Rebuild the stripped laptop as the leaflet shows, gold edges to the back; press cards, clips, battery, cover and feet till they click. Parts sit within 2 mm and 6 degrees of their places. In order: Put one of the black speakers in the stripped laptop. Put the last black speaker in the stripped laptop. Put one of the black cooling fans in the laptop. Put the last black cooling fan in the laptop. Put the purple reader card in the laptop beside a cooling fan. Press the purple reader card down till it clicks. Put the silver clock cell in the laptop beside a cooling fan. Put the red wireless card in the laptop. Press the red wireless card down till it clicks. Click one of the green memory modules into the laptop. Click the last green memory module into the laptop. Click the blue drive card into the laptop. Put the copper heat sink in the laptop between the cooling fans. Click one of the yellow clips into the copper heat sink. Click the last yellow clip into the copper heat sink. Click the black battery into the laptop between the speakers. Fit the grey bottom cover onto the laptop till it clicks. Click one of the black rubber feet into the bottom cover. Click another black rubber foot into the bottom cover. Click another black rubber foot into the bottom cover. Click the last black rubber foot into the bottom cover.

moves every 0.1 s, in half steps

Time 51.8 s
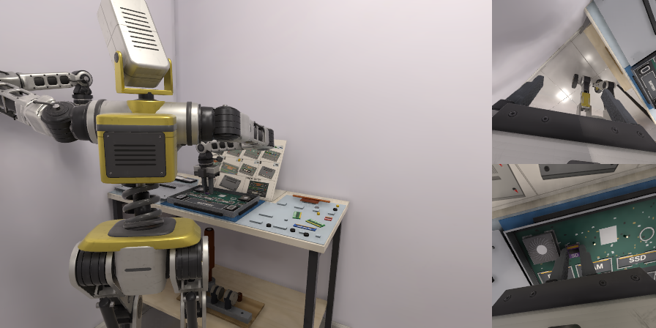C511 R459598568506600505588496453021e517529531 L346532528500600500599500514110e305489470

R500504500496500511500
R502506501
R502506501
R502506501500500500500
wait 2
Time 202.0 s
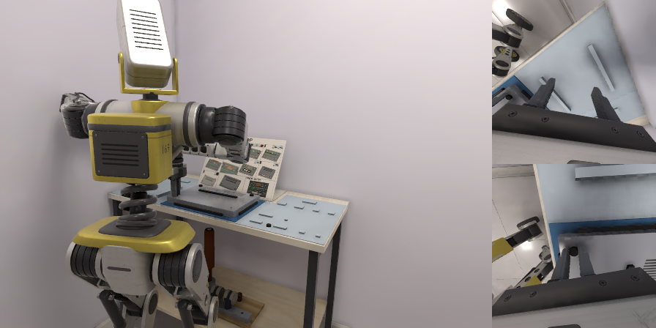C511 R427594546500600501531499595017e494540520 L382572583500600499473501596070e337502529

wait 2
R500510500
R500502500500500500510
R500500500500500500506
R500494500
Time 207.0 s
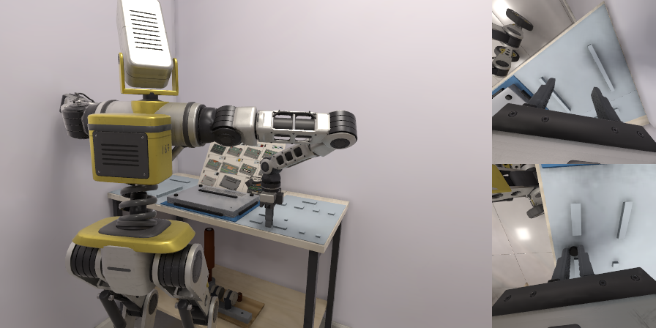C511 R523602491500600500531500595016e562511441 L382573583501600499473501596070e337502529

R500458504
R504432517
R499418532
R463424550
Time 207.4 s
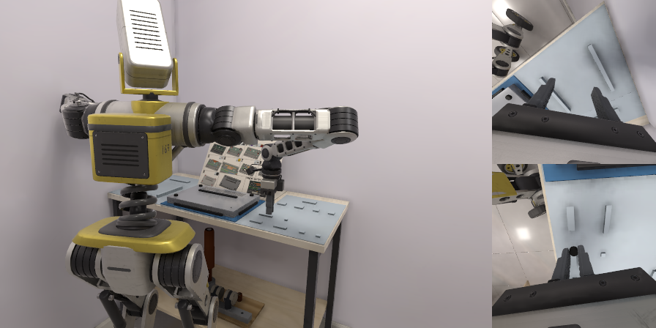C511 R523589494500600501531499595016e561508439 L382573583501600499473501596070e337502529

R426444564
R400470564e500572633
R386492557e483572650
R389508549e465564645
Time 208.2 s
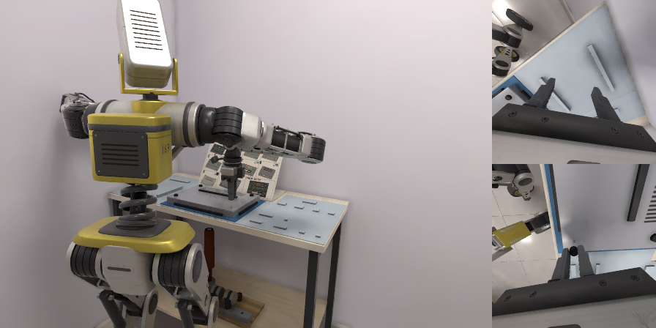C511 R488586513501600500531500595016e553532482 L382573583500600499473501596070e337502529

hold
R500502500
hold
hold
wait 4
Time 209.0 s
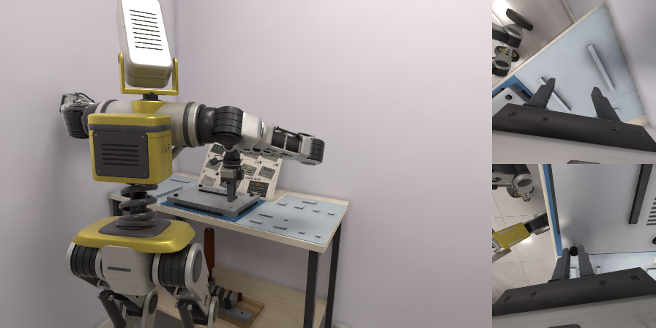C511 R488588513500600500531500595016e553532482 L382573583501600499473501596070e337502529

R502510501
R501522503
R499524502
R500518500
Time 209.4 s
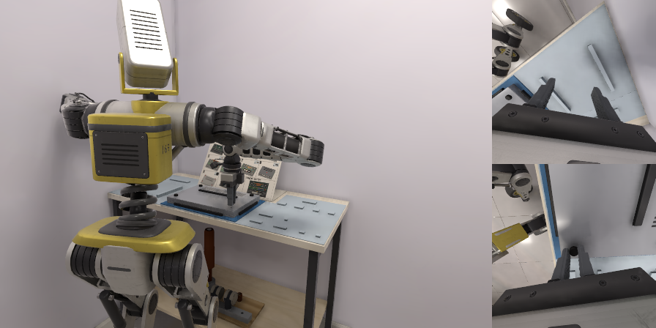C511 R488592514500600500531500595016e552534481 L382573583501600499473501596070e337502529

R500512500
R500508500
R500506500
R500504500
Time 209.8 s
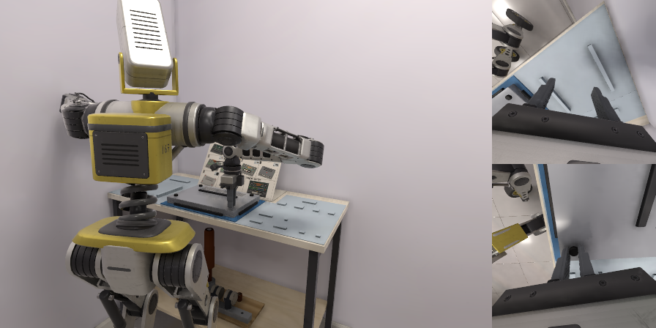C511 R488593514500600500531500595017e552534481 L382573583501600499473501596070e337502529

R500504500
R500506500
hold
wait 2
R500506500
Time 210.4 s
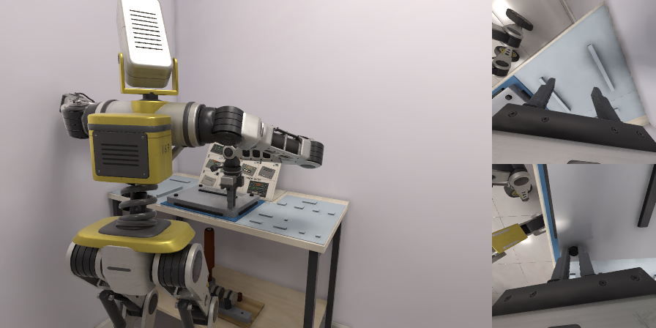C511 R488594514500600500531500595017e552535481 L382573583501600499473501596070e337502529

R500512500
R500518500
R500522500
hold
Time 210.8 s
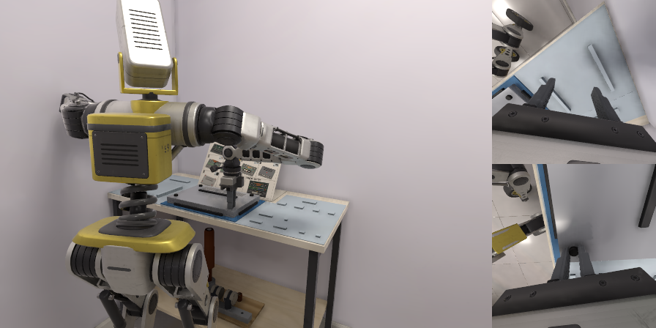C511 R488595514500600501531499595017e552535481 L382572583501600499473501596070e337502529

hold
hold
R500510500
R500502500500500500510
R500500500500500500507
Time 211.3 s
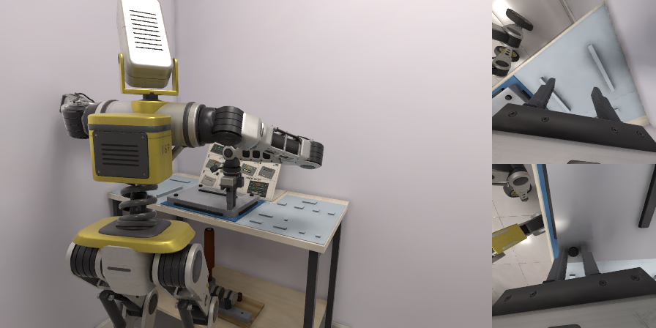C511 R488595514500600501531499595027e552535481 L382573583500600499473501596070e337502529

R501496498
R500482500
R500466500
R504446500
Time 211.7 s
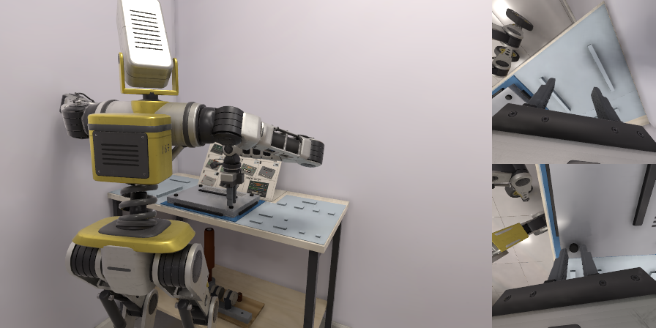C511 R488590513500600500531499595024e552534481 L382573583501600499473501596070e337502529

R514432497500500500540
R533430491497500501540
R552438488498500499540
R561448487500500500510
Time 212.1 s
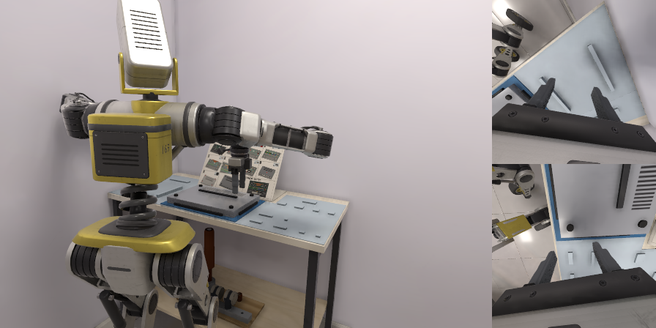C511 R496575512500600500531500595070e557526476 L382573583501600499473501596070e337502529

R559458486
R547468488
R531478493
R516490498
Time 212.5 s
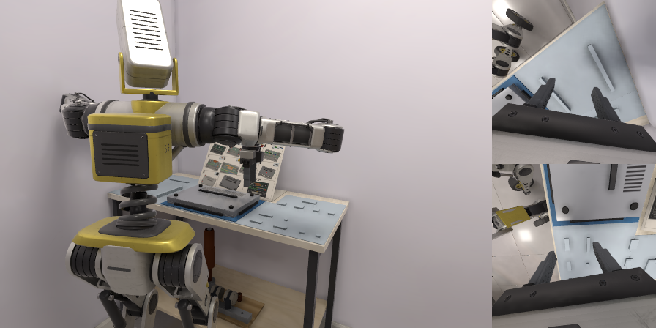C511 R505569510500600500531500595070e561519464 L382573583501600499473501596070e337502529

hold
hold
hold
hold
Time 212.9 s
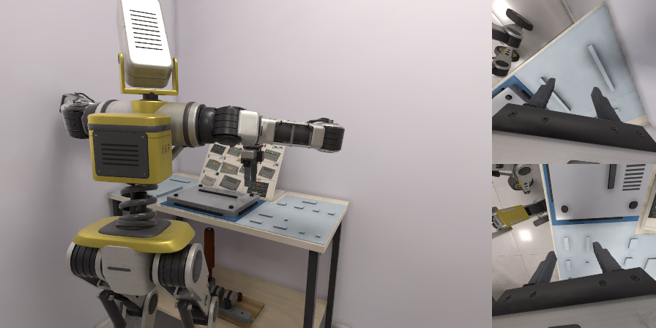C511 R506569510500600500531500595070e561519463 L382573583501600499473501596070e337502529

hold
hold
hold
hold
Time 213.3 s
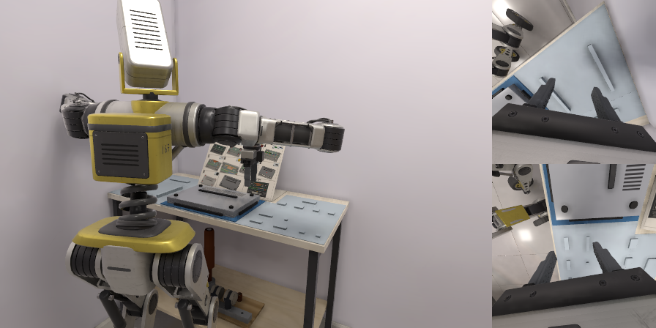C511 R506569510500600500531500595070e561519464 L382573583501600499473501596070e337502529

done
